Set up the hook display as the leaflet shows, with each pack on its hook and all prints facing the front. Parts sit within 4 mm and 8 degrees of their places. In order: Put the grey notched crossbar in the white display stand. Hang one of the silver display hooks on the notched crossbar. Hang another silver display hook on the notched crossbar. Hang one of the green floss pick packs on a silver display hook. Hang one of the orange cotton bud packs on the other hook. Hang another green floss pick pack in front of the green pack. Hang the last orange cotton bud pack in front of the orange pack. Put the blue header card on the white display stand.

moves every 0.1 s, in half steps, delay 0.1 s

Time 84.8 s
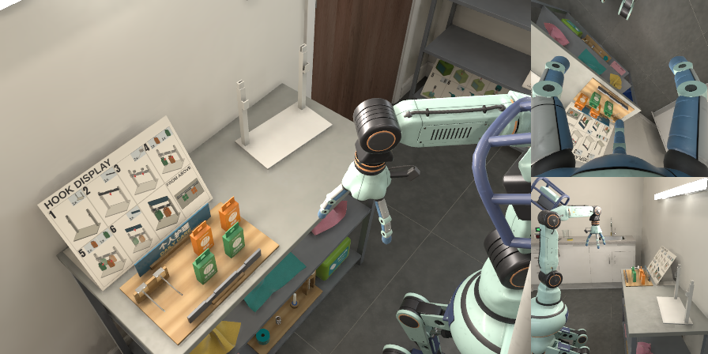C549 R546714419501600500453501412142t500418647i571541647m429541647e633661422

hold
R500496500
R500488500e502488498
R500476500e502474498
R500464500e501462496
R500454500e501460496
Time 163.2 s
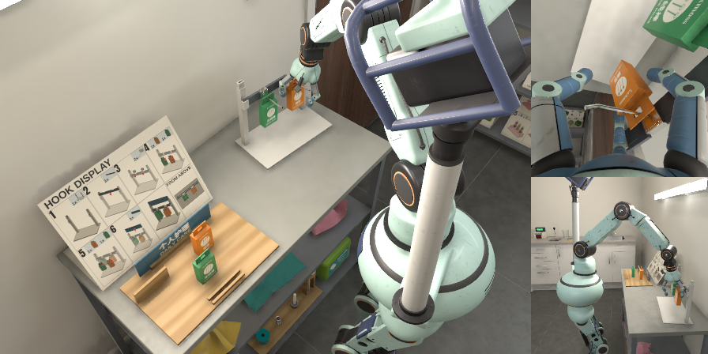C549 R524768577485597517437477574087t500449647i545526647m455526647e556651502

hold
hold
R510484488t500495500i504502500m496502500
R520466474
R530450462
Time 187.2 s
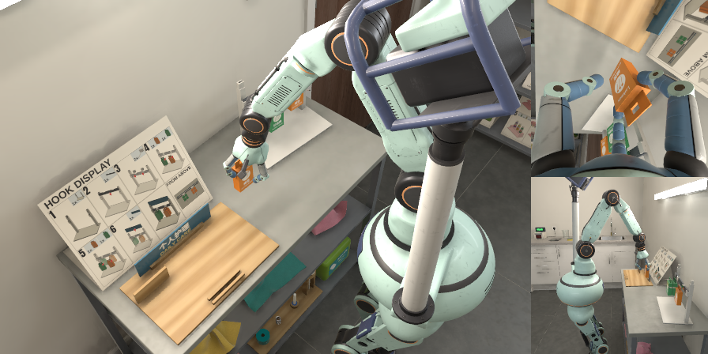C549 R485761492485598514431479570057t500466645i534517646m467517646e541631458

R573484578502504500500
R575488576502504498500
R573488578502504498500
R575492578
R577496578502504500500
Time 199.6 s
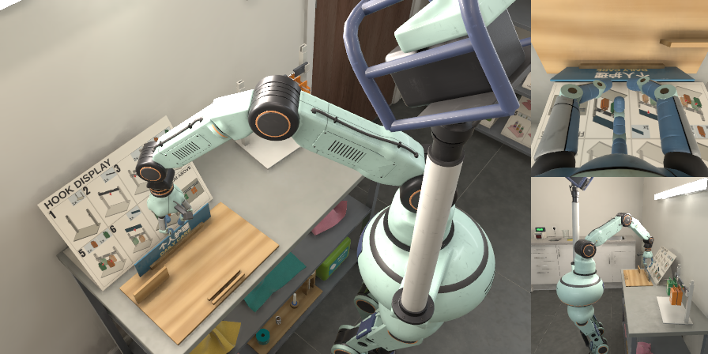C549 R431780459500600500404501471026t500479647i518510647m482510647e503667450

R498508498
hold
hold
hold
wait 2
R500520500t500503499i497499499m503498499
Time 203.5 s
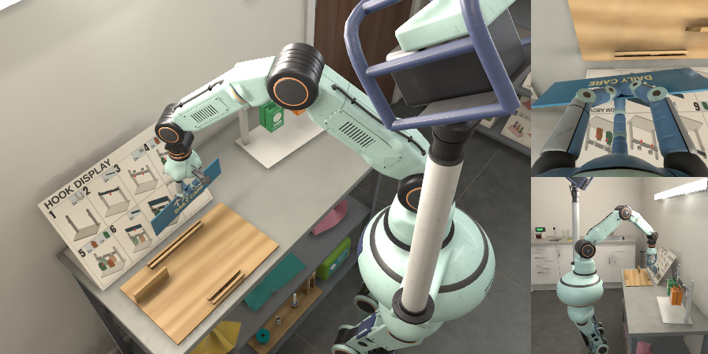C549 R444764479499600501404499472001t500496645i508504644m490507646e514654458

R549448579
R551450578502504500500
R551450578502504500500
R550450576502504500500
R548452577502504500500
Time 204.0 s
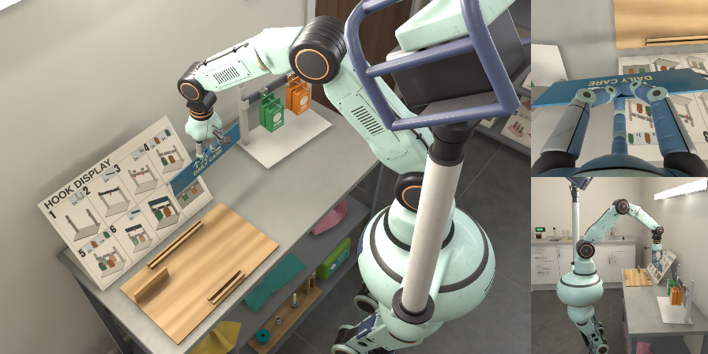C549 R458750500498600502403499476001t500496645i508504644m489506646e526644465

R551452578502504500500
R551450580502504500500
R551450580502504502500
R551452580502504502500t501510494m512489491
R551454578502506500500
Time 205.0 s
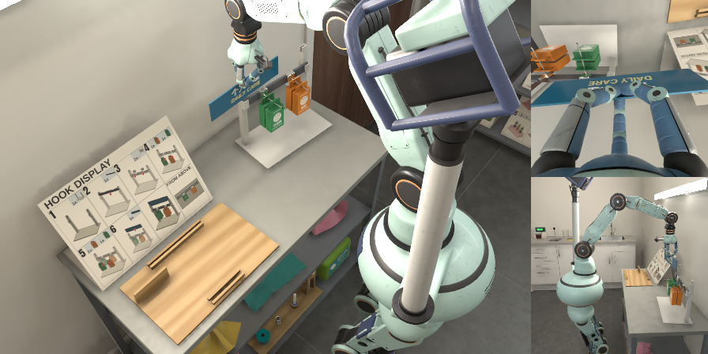C549 R486724544496600504401496483001t500496645i508504644m489506645e544638478

R550464585502502500500
R550472587502504500500t501510494m512488491
R550482587
R544498588t501510494
R537516581t501510494
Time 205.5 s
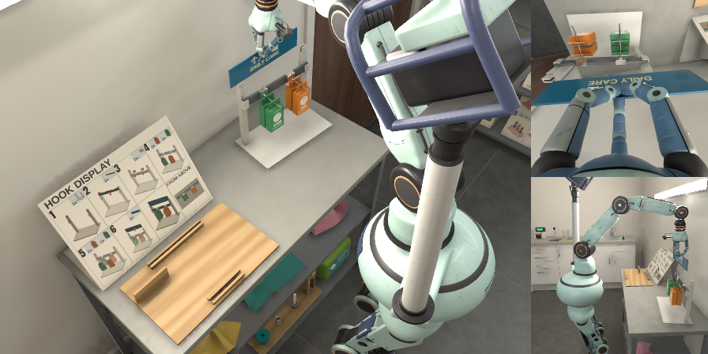C549 R500716567496600505401496486001t500496645i508504644m489506645e548643489

R522526557t501510494
R512524532t501510494
R504516511t501510494
R501506504t501510494
Rt501510494m512488491
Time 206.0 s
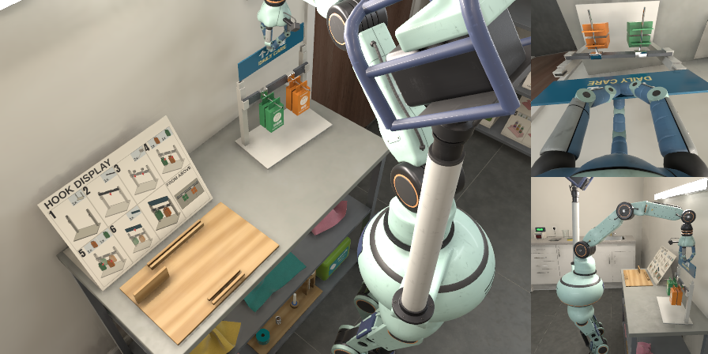C549 R504722578496600505401497486001t500495645i507504644m489506645e548651498

Rt501510494
Rt502510494
Rt502510494
Rt502510494
Rt502510494
Rt502510494
Rt502510494m511488491
Rt502510494
R500504500498504500500t502510495
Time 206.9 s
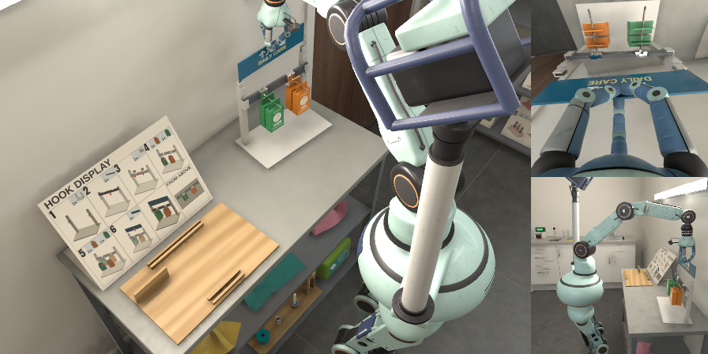C549 R504722578496600505401497486001t500495645i507504644m489505645e548651498

R502510502494508499500t502510495
R502512502491508497500t502511495
R500512502t502511494
R500510500t502511494
R500508500t502511494
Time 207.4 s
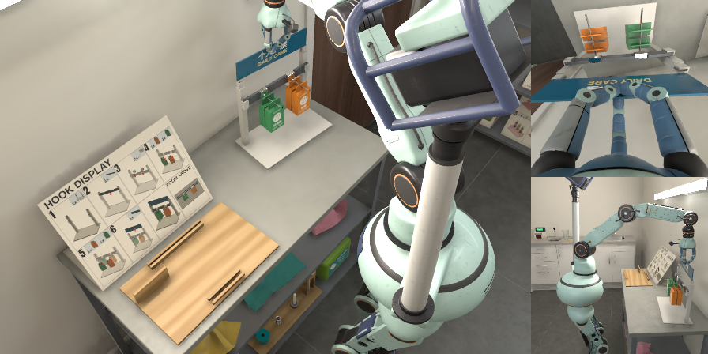C549 R504724578497600501400497491001t500495646i507504644m489505645e547654501

R500508500t502511494
R500512500t502511494
R502514498t502510494m511489492
R500500500500500500500t502510494
R500500502t502510494
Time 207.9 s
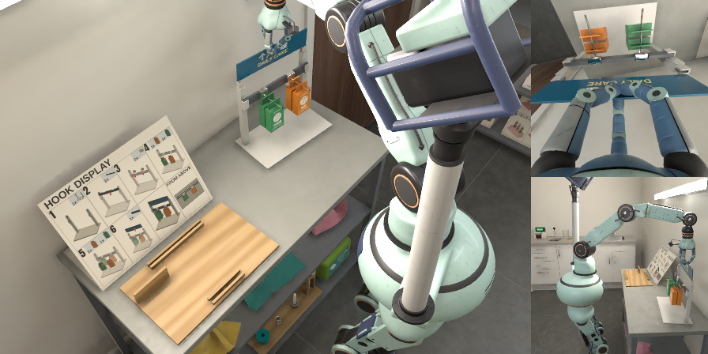C549 R505725578497600501400497491001t500496646i507504644m489505645e547653501

Rt502511494
Rt502511494
R500498498t502511494
Rt502511494
Rt502511494
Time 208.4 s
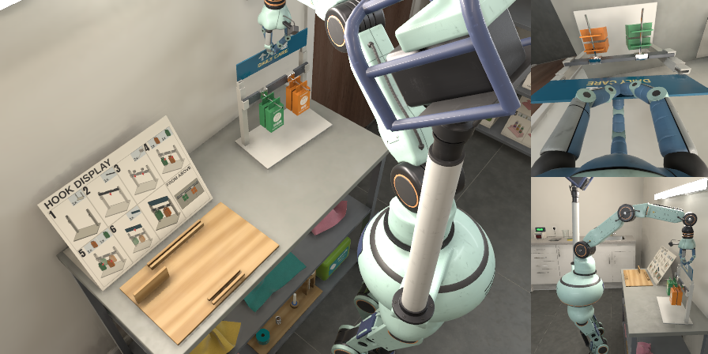C549 R504725578497600501400497491001t500495646i507504644m489504645e547653501

R502500500t502511494
Rt502511494
Rt502511494m511490493
Rt502511494
Rt502511494
Rt502511493
Rt502511493
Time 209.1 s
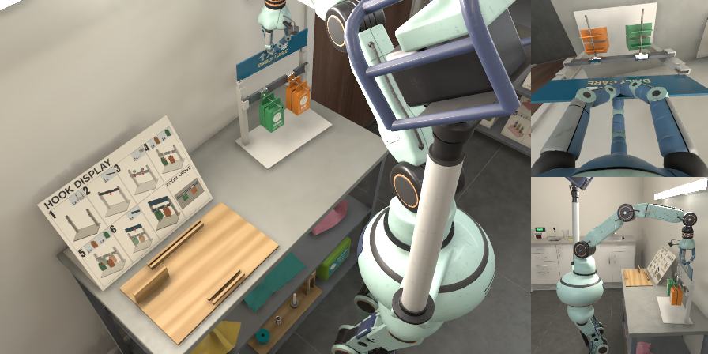C549 R505725578497600501400497491001t500495646i507504644m488504645e547653500

Rt502511493
Rt502511494
R500496500t502511494
R500492498t502511494
R500490498t502511494
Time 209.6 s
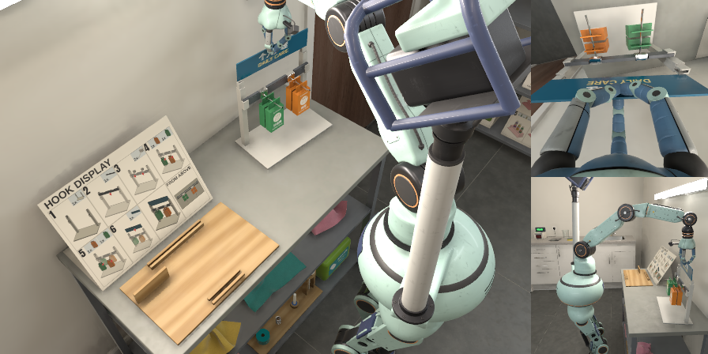C549 R505725578497600501400497491001t500495646i507504644m488504645e547653500

R500488500t502511494
R500488500t502511493
R500490500t502511493
R500494500t502511493
Rt502511493
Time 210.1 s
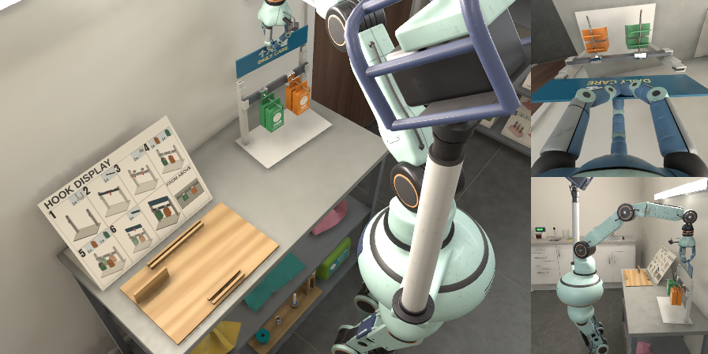C549 R505722578497600501400497491001t500495645i507504644m488504645e548653500

Rt502511493
Rt502511493
Rt502511493
Rt502511493
Rt502511494
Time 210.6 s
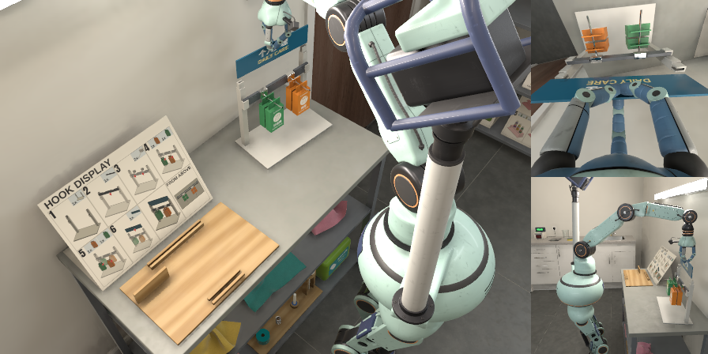C549 R505722578497600501400497491001t500495645i507504644m488504645e548653500

Rt502511494
R500500500498498498500t502511494
R500504502496496499500t502512493m511491493
R498508502495492497500t502512493
R496512503495492497500t502512493
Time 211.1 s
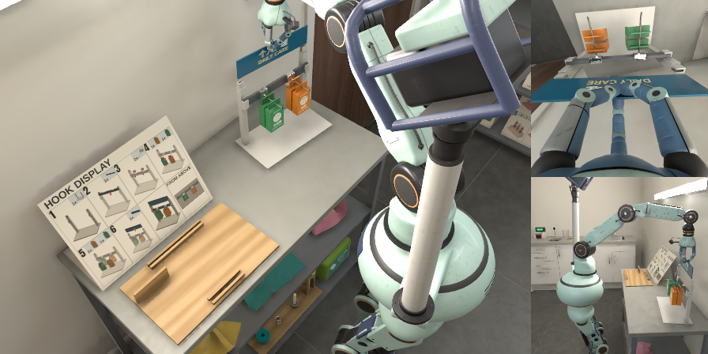C549 R505723578498600499401498487001t500495645i507504644m488504645e547655502

R496512501496494499500t502512493
R500512500t502512493
R500508502t502512494
R500506502t502512494
R500506500t502512493
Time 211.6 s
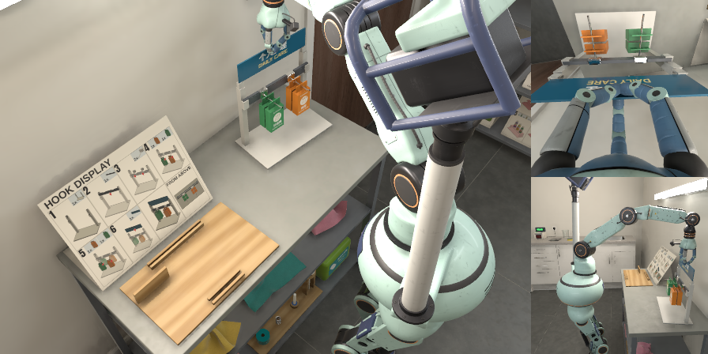C549 R504725578499600497401498485001t500495646i507504644m488505645e546658503

R502508498t502512493
R502510498t502512493m511491494
R502510498t502511493
R500510500t502511493
R498510500t502511493m511491493
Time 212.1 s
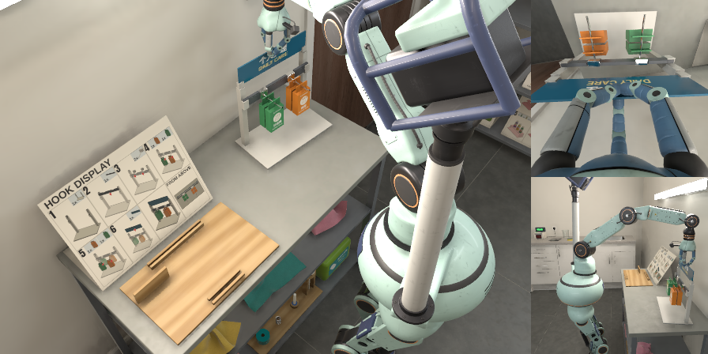C549 R505728578499600497401498485001t500496646i507504644m488505646e546657503

R498512500t502512493
R500508500t503512493
Rt503512493
R502502500t503511493
Rt503511493
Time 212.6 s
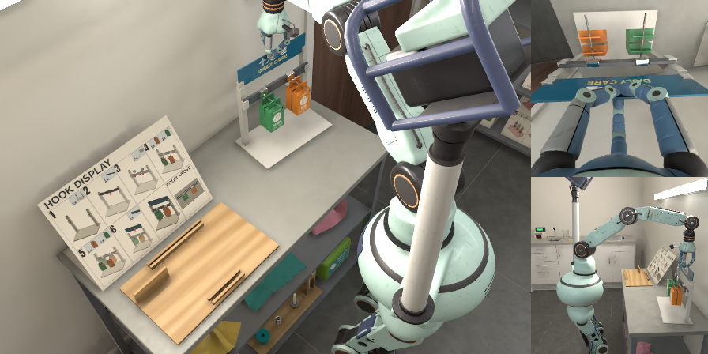C549 R504730578499600497401498485001t500496646i507504644m488505645e546658503

Rt503511493
Rt503511493
Rt503511493
Rt503511493
Rt503511493
R500500502t501506497i494497497m506495497
Rt500501500i499500500m501499500
R500500500t500498500i502501500m498501500
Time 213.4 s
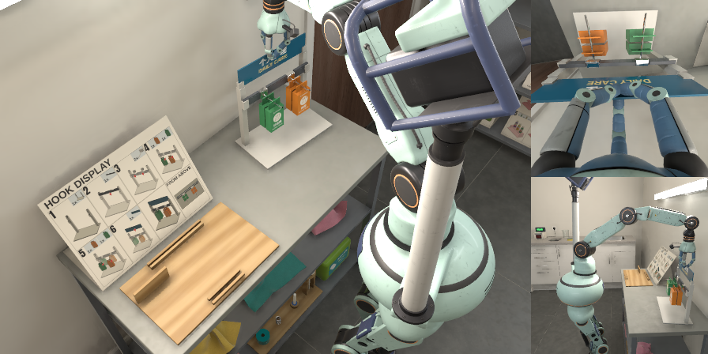C549 R504730578499600497401498485001t500495646i507504644m488505646e546658503

Rt500496500i503502500m497502500
Rt500487500i508505501m492505500
Rt500483500i508505501m490507500
Rt500487501i507504502m494505501
Rt500494501i505502502m499502501
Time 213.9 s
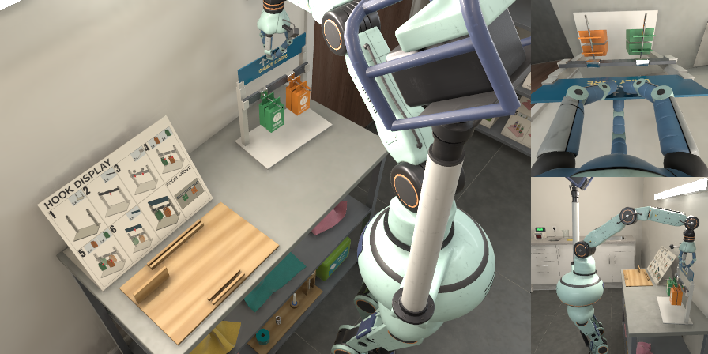C549 R504730578499600497401498485020t500483646i514508645m481509646e546658503

Ri503501501
Rt500501500m502499500
R500490500i501501500
R500472500
R504454497t500489500i510506500m491505500
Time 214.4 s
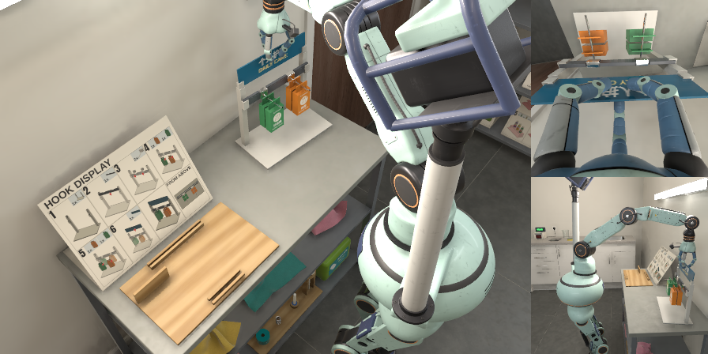C549 R504729578499600497401498485028t500478647i519510646m480511647e546658503

R508440488t500477500i520512500m481511500
R518440476m482511500
R532454462
R542470452
R545482447
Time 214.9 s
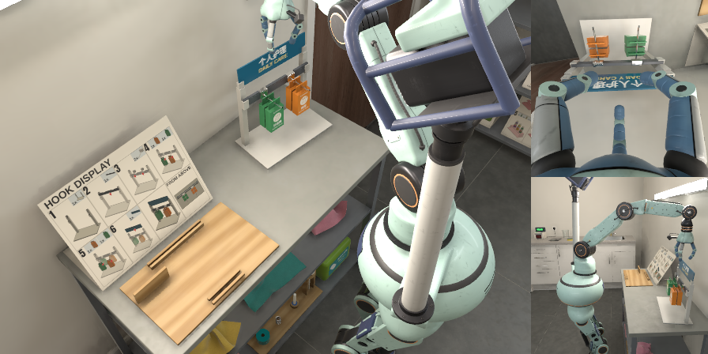C549 R508715573499600497401498485070t500456647i537521647m463521647e550649498

R540488452
R530492464
R518496478
R508498490
hold
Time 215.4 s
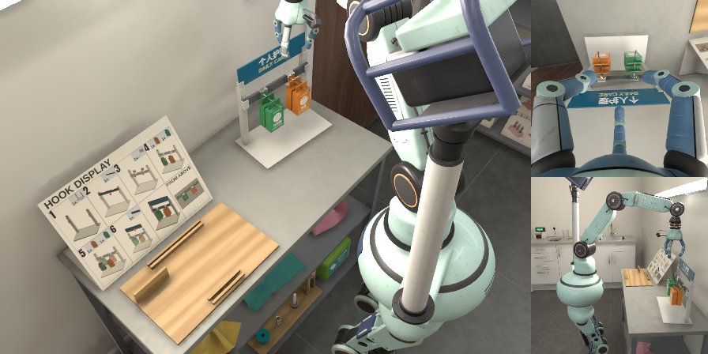C549 R517712562498600497401498485073t500455647i539523646m461522647e556637486

hold
hold
hold
hold
hold
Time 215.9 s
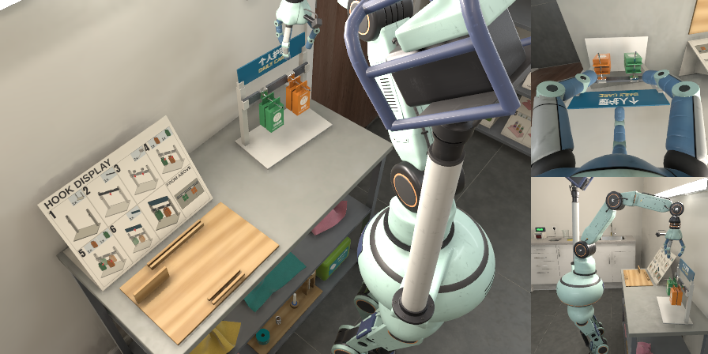C549 R518712562499600497401498485073t500455647i539523646m461522647e556637486

hold
hold
hold
hold
hold
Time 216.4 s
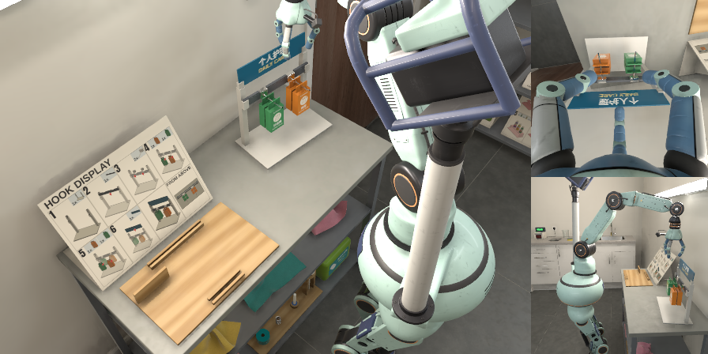C549 R518712562499600497401498485073t500455647i539523646m461522647e556637486

done
